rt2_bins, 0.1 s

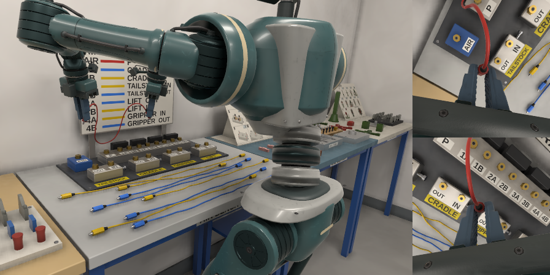R 537 30 199, 23 3 -97, 74 -65 15, 12. L 550 268 206, 13 -18 -98, -94 -32 -7, 13. Base. Camera -397 653 408, 69 -68 -25, -69 -72 6

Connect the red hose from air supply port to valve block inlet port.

0 139 143 125 139 123 122 254 138 130 125 116 126 131 255 128 128 128
